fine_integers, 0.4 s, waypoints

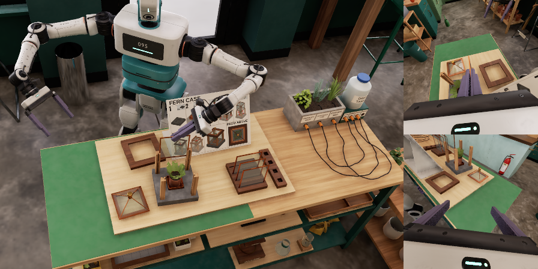R 564 -223 200, 20 76 -62, 97 -26 0, 128. L 507 294 280, 37 -65 -66, -87 -50 0, 2. Base. Camera 1596 608 1600, -65 -12 -75, -30 95 11
56406,-22294,20040,-19278,-14789,-9305,12754,50657,29419,27956,21933,-12724,9969,234,0,0,0

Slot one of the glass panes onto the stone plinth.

56398,-22303,20046,-19277,-14789,-9307,12754,50646,29413,21710,21942,-12717,9962,18,-2,3,-2
